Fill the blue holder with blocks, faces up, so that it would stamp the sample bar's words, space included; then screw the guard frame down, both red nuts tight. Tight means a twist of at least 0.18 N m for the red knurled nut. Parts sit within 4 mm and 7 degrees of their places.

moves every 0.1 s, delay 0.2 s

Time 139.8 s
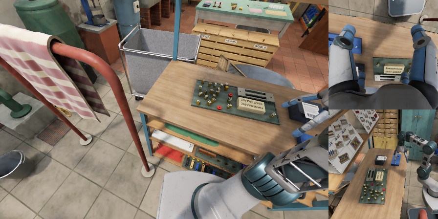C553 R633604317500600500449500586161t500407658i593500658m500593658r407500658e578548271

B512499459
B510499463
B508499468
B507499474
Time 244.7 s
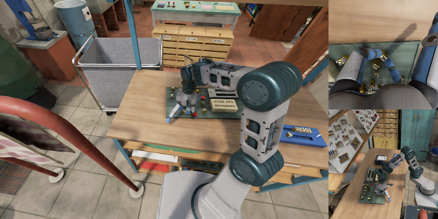C553 R526652367500600503434498575016t500483658i626500636m500518658r377500638e558555309

Rt500505498m500492497
Rm500491495
Rt500506497
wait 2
R500489500
R500477499499500500500
R503466498499501500500
R508463497500503500500
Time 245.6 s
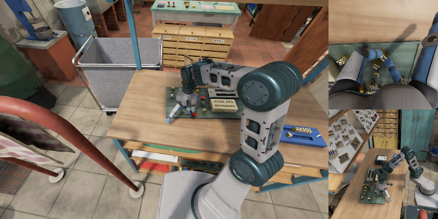C553 R526651367500600503434498575014t500484658i626500636m500517658r377500638e558554308

R521472495500504500500
R536486492500505500500
R550495489499507500500
R559498487499509500500
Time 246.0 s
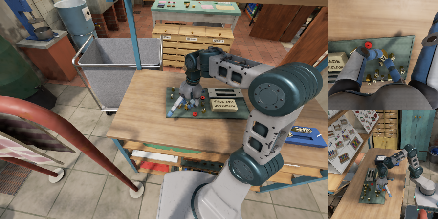C553 R531637366500600503437498578014t500484658i626500636m500517658r377500638e563551302

R563500486500511500500
R564501486500512500500
R564500486500513500500
R564500486500513500500
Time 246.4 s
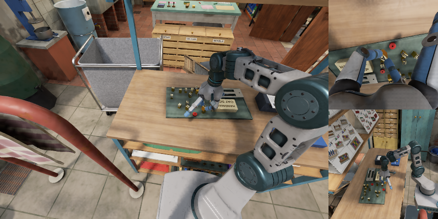C553 R555636360500600503448498585014t500484658i626500636m500517658r377500638e573549292

R564500486500514500500
R564500486500514500500
R564501486500514499500e518503491
R564501486499514499500
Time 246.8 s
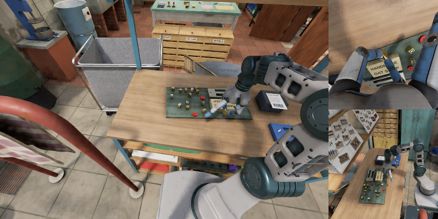C553 R582636354500600503465497594014t500484658i626500636m500517658r377500638e581549284

R564500485500514500500
R564500486500514500500
R564500486500513500500
R564500486500513499500
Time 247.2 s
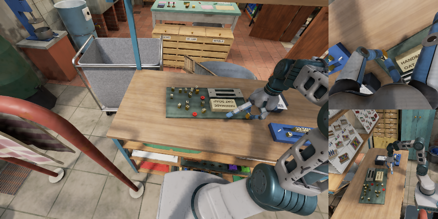C553 R610637348500600502485498599014t500484658i626500636m500517658r377500638e588550281

R564501486500512499500
R563501486500510499500
R560501487501509499500
R554502489501507499500
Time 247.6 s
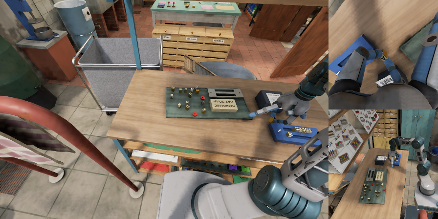C553 R637637342500600502504498600014t500484658i626500636m500517658r377500638e598553283

R540510492500505499500
R527519496
R513521499
R505517501
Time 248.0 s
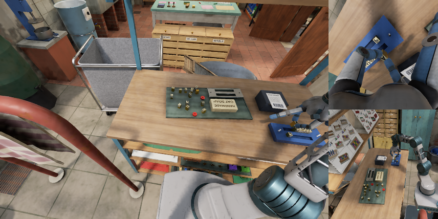C553 R660639337500600502515498599014t500484658i626500636m500517658r377500638e609558286

R500510501e503504499
hold
hold
hold
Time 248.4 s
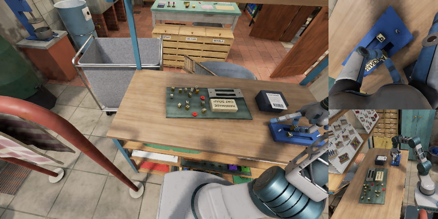C553 R664646336500600502515498599014t500484658i626500636m500517658r377500638e613561287

hold
hold
R501500499
R502501499
R502502500
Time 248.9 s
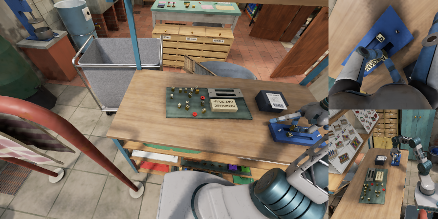C553 R664646336501600502515498599014t500484658i626500636m500517658r377500638e613561287

R501504500
R500505500
R500505500
R501504500
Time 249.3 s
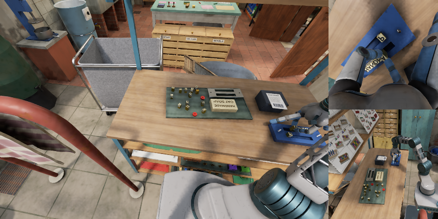C553 R665648336501600502515498599014t500484658i626500636m500517658r377500638e614562287

R501504500
R501504500
R500503500
hold
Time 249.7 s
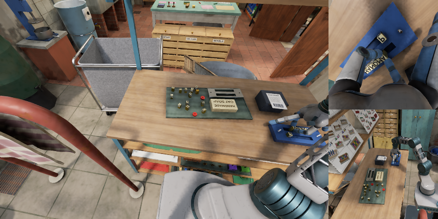C553 R665650336501600502515498599014t500484658i626500636m500517658r377500638e614562288

hold
Rt500499500m500499500
R500499500t500499500r499500499
R500494500m500501500r500500501
R500488500t500499500m500502500r499500500
R500481500t500497499m500504499r501500500
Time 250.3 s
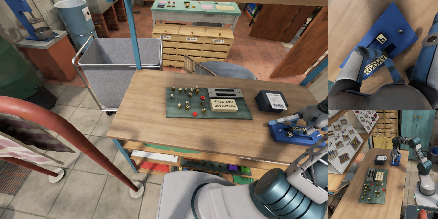C553 R665650336501600502515498599016t500483658i626500636m500518659r377500639e614563288

R498478500t500496499i499500501m500504499r501500500
R491482502500501500500t500497500r499500499
R481490505500502500500i498500502m500501500r499500500
R464496510500503501500
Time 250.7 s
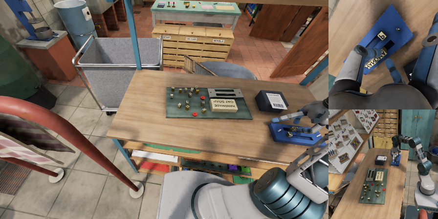C553 R665643336501600502515498599022t500480657i626500636m500521658r378500639e613561287

R449498514500503501500r499500500
R440499517499504500500
R436500518499505500500
R436500518500506501500
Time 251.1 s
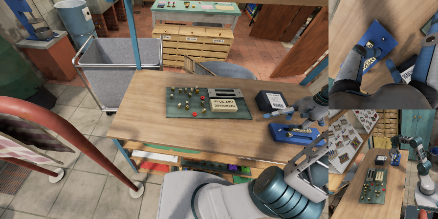C553 R651640340501600503519497598025t500478658i625500638m500522658r376500638e605556286

R436499518500507501500e477493498
R436499518500507501500
R436500518500507501500
R435500519500507501500
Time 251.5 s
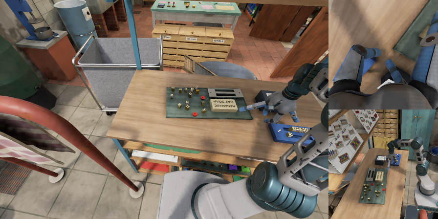C553 R623640348501600502528497596025t500478658i624500638m500522658r375500638e592552285

R435500519500507501500
R436500518500507501500
R436500518500507501500
R436500518500507501500
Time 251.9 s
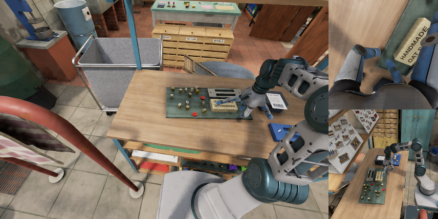C553 R595640356501600502539497592025t500478658i624500638m500522658r375500638e583550288

R436499518500507501500
R436499518500507501500
R436500518500507501500
R436500519500506501500e476506526
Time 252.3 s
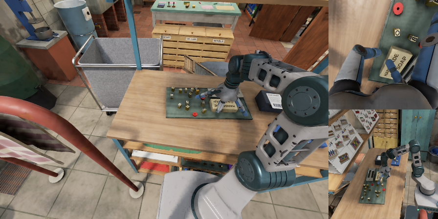C553 R568640364501600502548497587025t500478658i624500638m500522658r375500638e574550295

R437500518500505501500
R441500516500504501500
R447501515501504501500
R460505512
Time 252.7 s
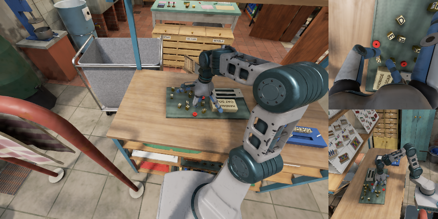C553 R540640371501600502557498582025t500478658i624500638m500522658r375500638e563552306

R474510508501501500500
R487514504500501500500
R495515502
R500510500
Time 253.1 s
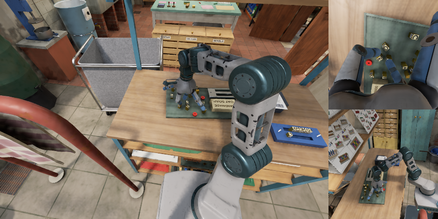C553 R523642377501600502560498580025t500478658i624500638m500522658r375500638e553554314

hold
hold
hold
R500502502
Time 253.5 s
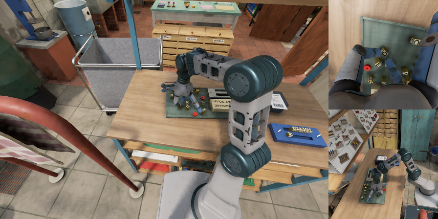C553 R521646377501600502561498580025t500478658i624500638m500522658r375500638e552555316

R499505504
R499509503
R500512501
R500511500
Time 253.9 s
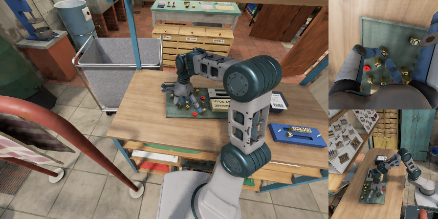C553 R521647378501600502561498580025t500478658i624500638m500522658r375500638e551555317

R500508500
R500504500
hold
hold
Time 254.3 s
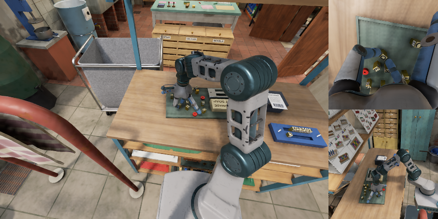C553 R521652378501600502560498580025t500478658i624500638m500522658r375500638e550556318

hold
Rt500506500i502500497m500494500r496500496
hold
Ri501500498r497500497
Rm500497499
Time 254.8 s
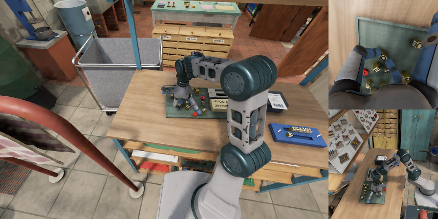C553 R521652378501600502560498580019t500482658i625500637m500519658r374500636e550556318

Rt500502499m500495498
Rt500503498m500493497
Rt500504498m500492497
Rm500491497
Rt500505498m500491496
Rt500506497m500491495
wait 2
R500489500
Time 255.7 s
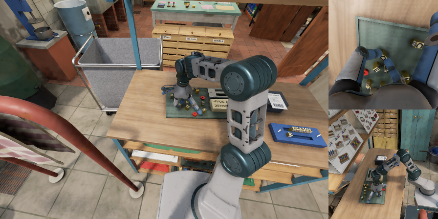C553 R521652378501600502560498580014t500484658i622500639m500516658r372500634e550556318

R500476500
R503466499500499500500
R510464496500498500500
R523473493500498500500
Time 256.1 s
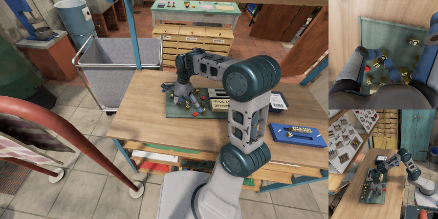C553 R521645378500600502560498580014t500484657i622500639m500516658r372500634e551555317

R537486489499497500500
R551495485499496500500
R560499482500495500500
R564500481500494500500
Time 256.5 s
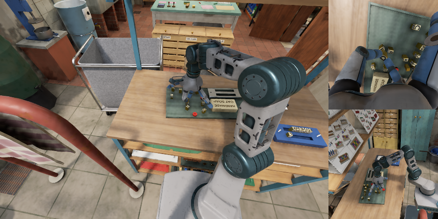C553 R533636374500600502557498582014t500484657i622500639m500516658r372500634e558552310

R564500481500494499500e530498475
R564501481499493499500
R564500481499493499500
R564500482500493500500
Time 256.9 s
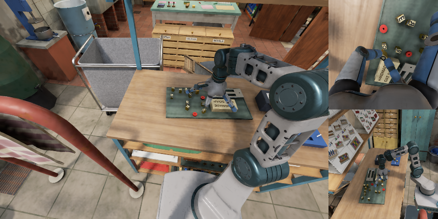C553 R560636366500600502549498587014t500484657i622500639m500516658r372500634e571550298

R564501481500493500500
R565500480500493499500
R563500481499493499500
R563500482499493499500
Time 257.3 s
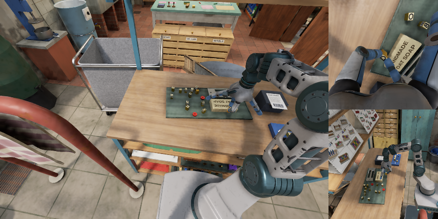C553 R588637358500600502539498592014t500484657i622500639m500516658r372500634e580549289

R564501482500493499500
R564501481500493499500
R564500481500493499500
R564500482500494499500
